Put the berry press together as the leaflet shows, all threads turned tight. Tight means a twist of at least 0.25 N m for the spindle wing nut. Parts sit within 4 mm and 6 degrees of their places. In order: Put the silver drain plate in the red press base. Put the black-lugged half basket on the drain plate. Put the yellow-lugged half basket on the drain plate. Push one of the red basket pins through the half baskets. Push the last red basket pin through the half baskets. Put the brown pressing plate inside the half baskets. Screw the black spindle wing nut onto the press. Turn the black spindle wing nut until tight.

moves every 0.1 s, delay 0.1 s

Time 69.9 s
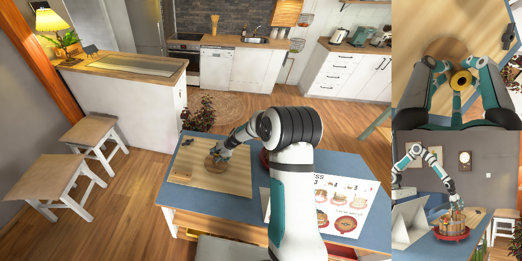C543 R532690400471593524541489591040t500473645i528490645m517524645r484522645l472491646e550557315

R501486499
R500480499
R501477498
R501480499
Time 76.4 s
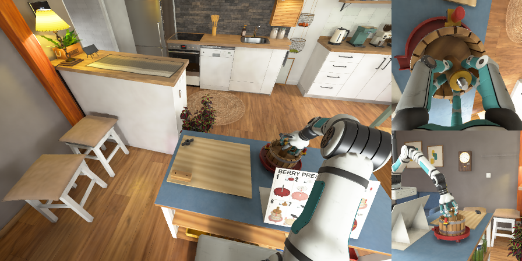C543 R635677405495595532589490544041t500472645i528490645m517524645r484522645l472491645e589567311

R500497498r500501500
R500490496t500500499m501500500r500501500
R500480493t500499500i500500499r499501500l499499500
R499467489500498498500t500495500i504499500m503503500r497504500l496498500
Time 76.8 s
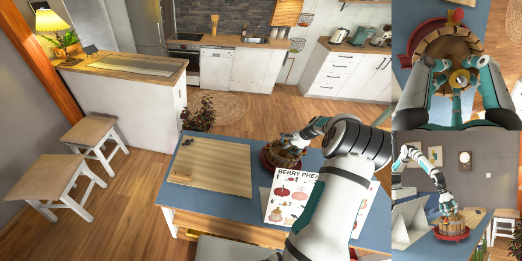C543 R635674405495595532589490544044t500470646i530489646m518526646r483524646l471490645e589566311

R495461487500493496500t500490501i509498500m506507500r494508501l491497501
R482467493501481491500t500490501r494509501l491498501
R470479500502470486500
R466490504502465483500r497504500l496499500
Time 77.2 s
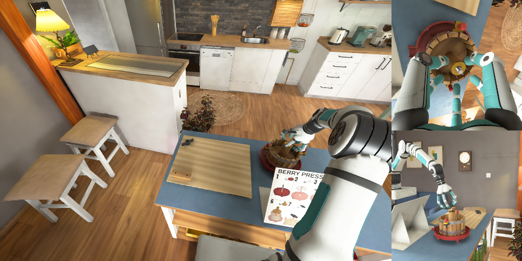C543 R630660402498595532577481561063t500460647i538487646m524532646r477531646l463488646e584556305

R468498505502465482500m501501500
R470502505501465482500t500499500i501500501
R471504505500465482500
R472505506500467483500
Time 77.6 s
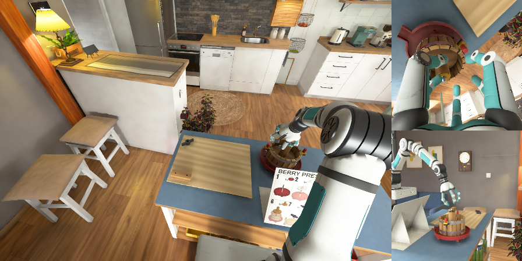C543 R617659404505593535529465589067t500458647i540487646m525533646r475534646l460487646e576550302

R472506506499469483500
R473504505499474485500
R476502505499479489500
R482501503499486493500
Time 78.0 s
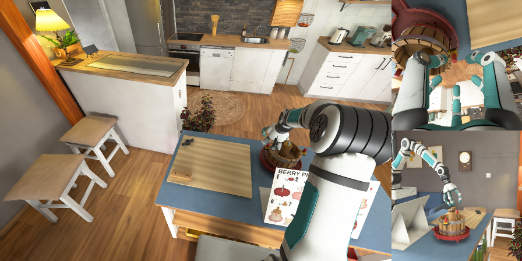C543 R605662407512592538480465591068t500458647i540487647m525533646r475534646l460487646e569549303

R487500502500492496500
R493499500500497498500
R498499499
R500499499500500500500
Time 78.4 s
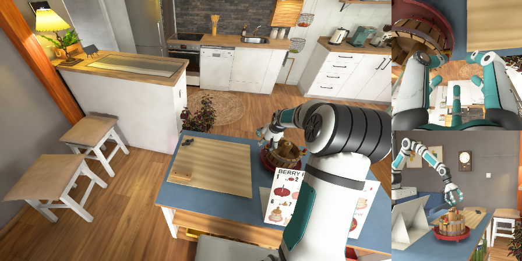C543 R601662408513591538468467589068t500458647i540487647m525533646r475534646l460487646e567548303

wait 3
R501499499
R502500498
hold
R501499499
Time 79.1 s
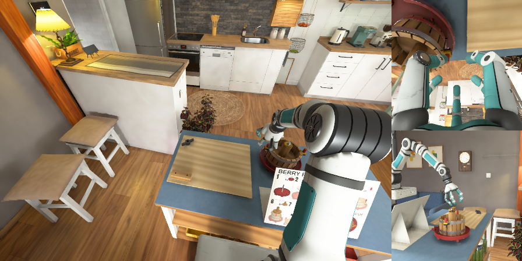C543 R601662408513591538468467589068t500458647i540487647m525533646r475534646l460487646e567548303

hold
hold
B500503500
B500512500
B500525500
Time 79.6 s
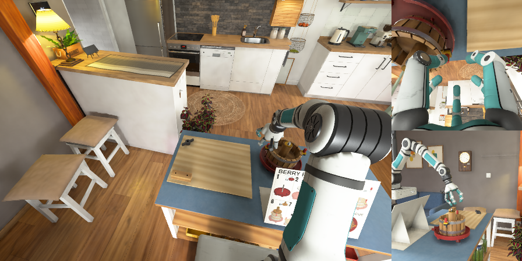C543 R601662408513591538468467589068t500458647i540487647m525533646r475534646l460487646e566548303

B500538499
B500548499
B500555499
B500560499
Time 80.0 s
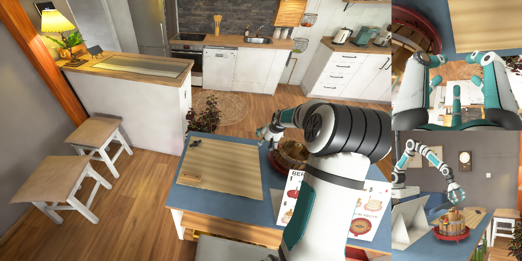C543 R600662408513591538468467589068t500458647i540487647m525533646r475534646l460487646e569548303

B501562499
B501561499
B500557499
B500550499
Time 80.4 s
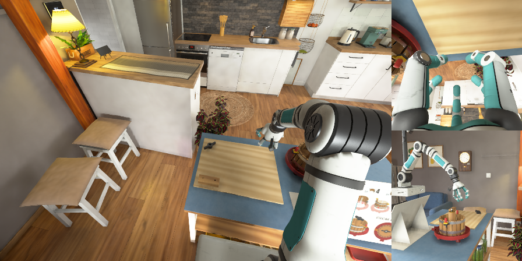C543 R601662408513591538468467589068t500458647i540487647m525533646r475534646l460487646e570548302

B500541499
B500529499
B500516500
hold
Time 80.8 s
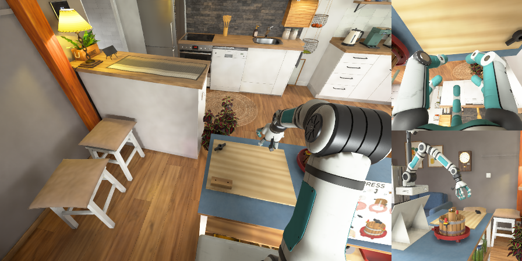C543 R602662408513591538468467589068t500458647i540487647m525533646r475534646l460487646e569548303

hold
hold
hold
R498499499
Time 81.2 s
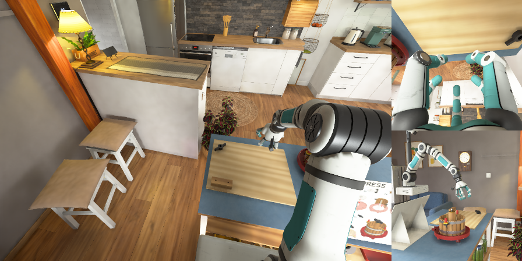C543 R601662408513591538468467589068t500458647i540487647m525533646r475534646l460487646e566548303

hold
hold
hold
R492501503500495500500
R482504508499489501500
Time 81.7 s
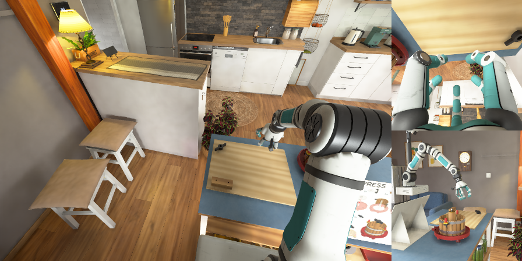C543 R601662408513591538468467589068t500458647i540487647m525533646r475534646l460487646e567548303

R473508515498480501500
R467510520498472500500
R465512522498466499500
R466512521499463498500
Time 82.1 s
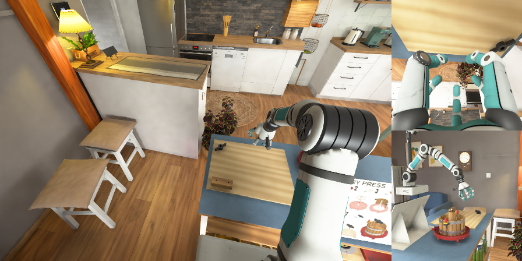C543 R590666414502593538445469577068t500458647i540487647m525533646r475534646l460487646e566552308

R468512519499462497500
R469512518500462495500
R471513517500462493500
R471514516500462492500
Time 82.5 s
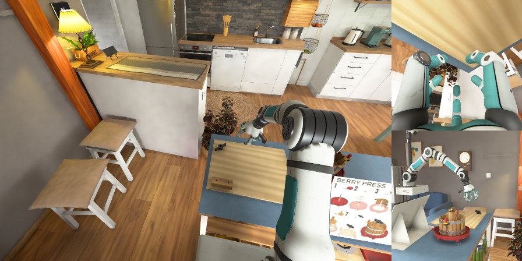C543 R575672423487594532410475536068t500458647i540487647m525533646r475534646l460487646e564561317

R471515515499462491500
R471516515498463490500
R471518514497464489500
R470520512496464489500
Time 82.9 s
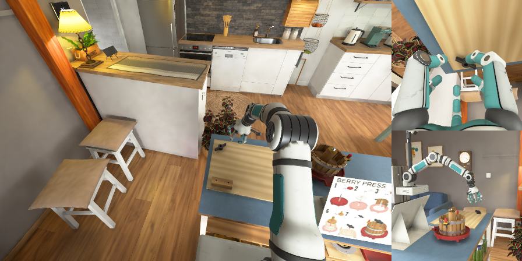C543 R562679430484596521402488482068t500458647i540487647m525533646r475534646l460487646e560572326

R470523510494466489500
R471525508494469489500
R475524505494475491500
R480521501495482494500
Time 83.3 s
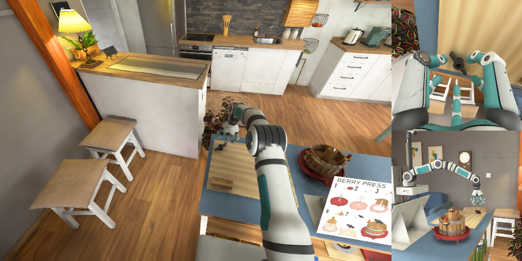C543 R549689435494600507423499436068t500458647i540487647m525533646r475534646l460487646e552589335

R486516499497488496500
R492510499499493498500
R496504499
R499500499500500500500
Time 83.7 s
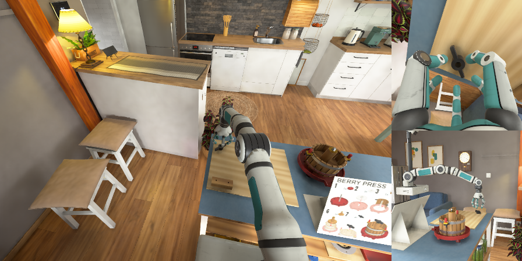C544 R543697435500600500438500422068t500458647i540487647m525533646r475534646l460487646e547600338

hold
hold
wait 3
R502498499
hold
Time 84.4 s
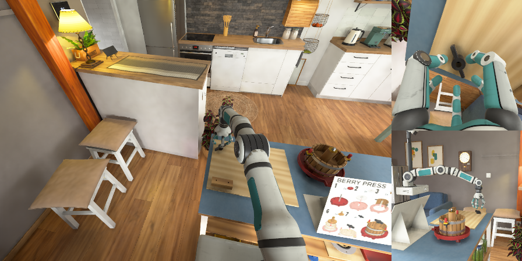C543 R542697435500600500438500422068t500458647i540487647m525533646r475534646l460487646e546601338

R501499498
hold
hold
R501506499t500504500i496501500m498498501r502498501l503501501
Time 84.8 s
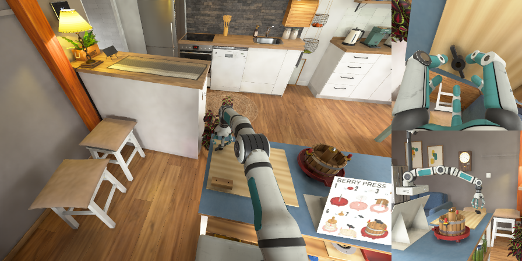C543 R542697435500600500438500422068t500458647i540487647m525533646r475534646l460487646e547601338

R501514499t500507500i493502500m496495501r504495501l506502501
R501521498t500510500i490503500m494493500r506492500l509503500
R500521499t500511500i489504500m493491500r506491500l510503500
R500519498t500511500i489504500m493491500r507491500l511504500
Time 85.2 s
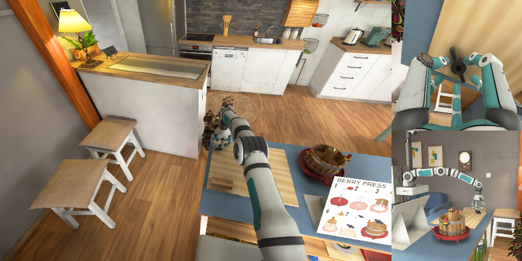C543 R542703435500600500438500422056t500465647i534489647m522529647r479530647l465489647e547605339

R501514498t500511500i489504500m493491500r507490500l511504500
R501507498t500505499i498501499
Rt500506499m500499499r504495499l506502499
Rt500506498i489503496m495491496r506494497l507502497
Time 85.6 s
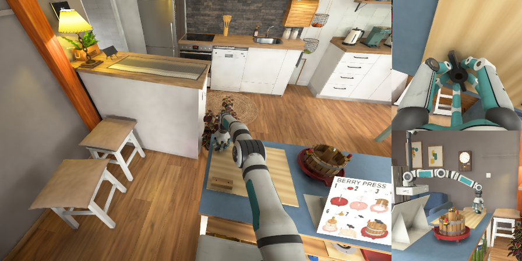C543 R542709435500600500438500422035t500476647i526491648m516523648r485520648l477493647e546610340

Rt500515492i475508488m486480487r513484488l518506489
Rt500523486i465512478m479471478r520475478l528509480
Rt500525484i463513475m478468475r522473476l530510478
Rl529509479
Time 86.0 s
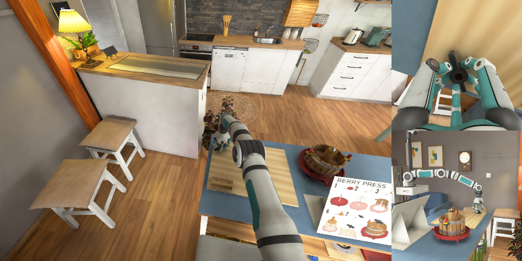C543 R542709435500600500438500422031t500478646i525492647m515522647r486516646l481494645e546610340

R500498498r522476478
R500491499
R502481499
R507468499502500500500
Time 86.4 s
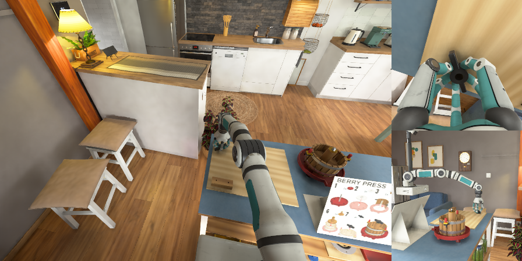C544 R542709435500600500438500422030t500479646i525492647m514522647r485516646l482495645e546609339

R514460499505501499500
R525459499509504499500
R534464499513505499500i463512474m480468476r523477478l529507480
R539470497515506499500
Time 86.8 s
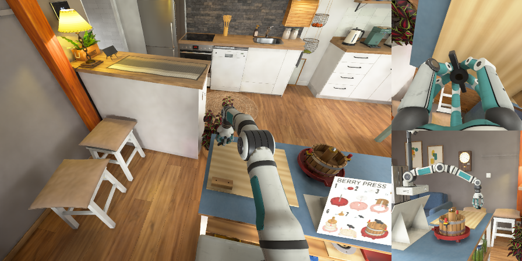C544 R548694435501600507436506423030t500479646i525492647m514522647r485516646l482495645e549592336

R538473496515506499500
R537475495514505499500
R535478494513504499500
R529482492510504500500m480468476r524477478
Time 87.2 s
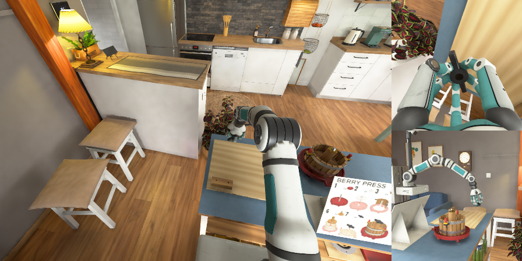C543 R564683435504596529430523432030t500479646i525492647m515522647r486516646l482495645e555573327

R523486491507503500500
R516490491504502499500
R509493492
R504496495501500500500
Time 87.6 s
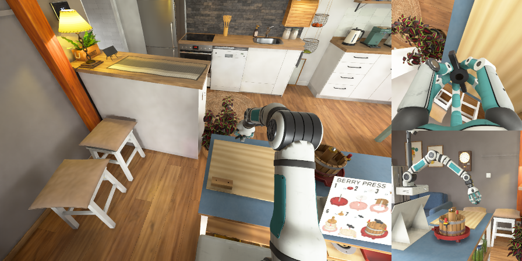C543 R574677432506592539427531439030t500479646i525492647m515522647r486516646l482495645e559565322

hold
hold
R501498499i463513474r524478478l528507481
B500499500
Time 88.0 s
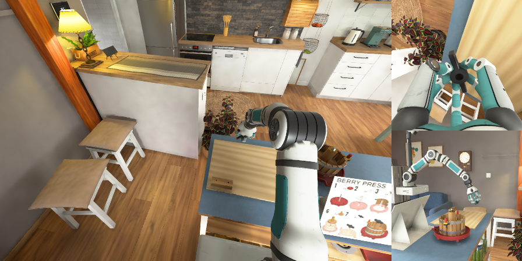C543 R575677431506591540427532439030t500479646i525492647m515522647r486516646l482495645e560564321

B500493500
B500482500
B500469500
B499457499
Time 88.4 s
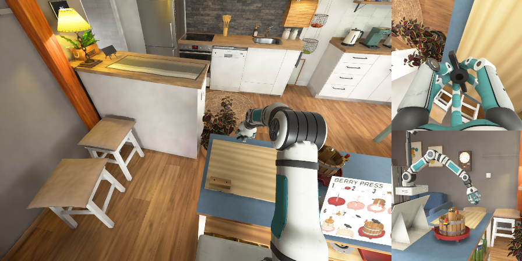C544 R576677431506591540428532439031t500479646i525492647m515522647r486517646l482495645e560564321

B499447499
Ri462513473r524478479l527507482 B499440499
B499437499
B499437499
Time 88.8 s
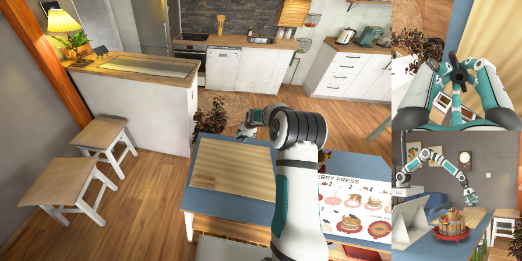C543 R576677431506591540427532439031t500479646i525492647m515522647r486517646l482495645e557564321

B500439499
B500444499
B499452500
B499463500
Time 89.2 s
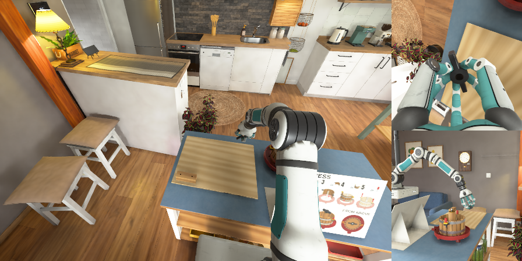C543 R575677431506591540427531439031t500479646i525492647m515522647r486517646l482495645e556564321

B500475499
Ri462514472m480467475r525479479l526506483 B500487499
hold
hold
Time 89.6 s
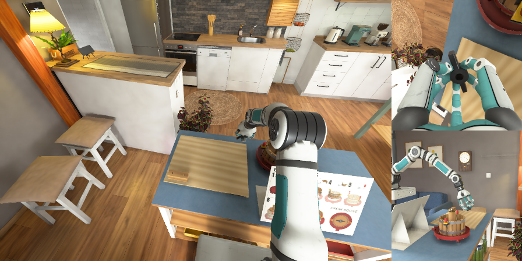C543 R575677432506591540427531439031t500479646i525492647m515522647r487517646l482495645e559564321

hold
hold
hold
R508493498
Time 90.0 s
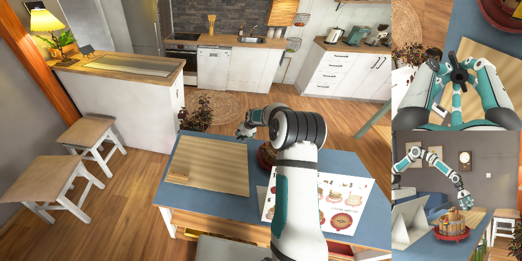C543 R575677431506591540427532439031t500479646i525492647m516522647r487517646l482495645e560564321

R516488496
R528484492499501500500
R537482487497501500500
R543480484495501500500
